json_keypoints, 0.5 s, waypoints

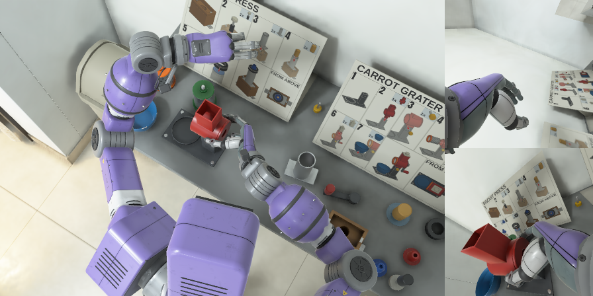R 407 303 162, -29 88 -38, 95 20 -25, 70, tips 16 5 125, 25 90 125, 6 89 125, -10 43 56. L 519 323 406, 77 -20 -61, -31 72 -62, 38, tips 15 -20 125, 24 -73 125, 6 -73 125, -10 -40 66. Base. Camera 71 -55 1369, 24 24 -94, 69 -72 -1
{"right": {"points": [441.2, 198.0, 208.5, 364.2, 294.5, 173.9, 449.7, 312.3, 151.1], "thumb": [16.5, 4.6, 124.6], "index": [24.6, 90.4, 125.4], "middle": [6.4, 89.4, 125.4], "ring": [-10.2, 43.5, 56.0]}, "left": {"points": [427.0, 346.4, 478.6, 510.7, 343.6, 387.9, 528.3, 302.1, 423.7], "thumb": [15.1, -20.4, 124.7], "index": [23.7, -73.2, 125.5], "middle": [5.9, -72.7, 125.4], "ring": [-10.1, -40.3, 66.2]}, "base": [0.0, 0.0, 0.000]}

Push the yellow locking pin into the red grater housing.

{"right": {"points": [452.7, 161.7, 230.1, 364.9, 256.0, 198.4, 471.8, 278.3, 169.8], "thumb": [15.3, -6.9, 124.6], "index": [23.6, 99.9, 125.5], "middle": [6.5, 99.8, 125.4], "ring": [-10.1, 40.1, 64.3]}, "left": {"points": [426.6, 346.5, 478.8, 510.3, 343.9, 388.2, 527.9, 302.2, 424.0], "thumb": [15.0, -20.2, 124.7], "index": [23.9, -72.8, 124.7], "middle": [5.8, -72.9, 125.4], "ring": [-10.1, -40.6, 66.6]}}
